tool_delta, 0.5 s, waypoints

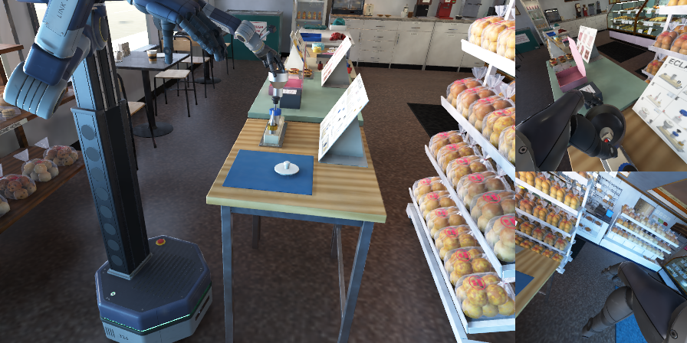R -122 137 723, 23 96 14, 95 -19 -26, 96, tips 15 -12 123, 21 106 124, 4 106 125, -13 107 122, -28 104 102. L 100 372 1606, 44 88 -19, -38 -1 -93, 83, tips 15 2 125, 24 -96 125, 6 -96 125, -10 -42 56, -22 -41 51. Base. Camera 1460, 1 48 88, 100 -2 0

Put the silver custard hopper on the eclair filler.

R500500500t500500500 L468484555512500480485t502470500i499516501m500515499r500500500l501501501 B500500500
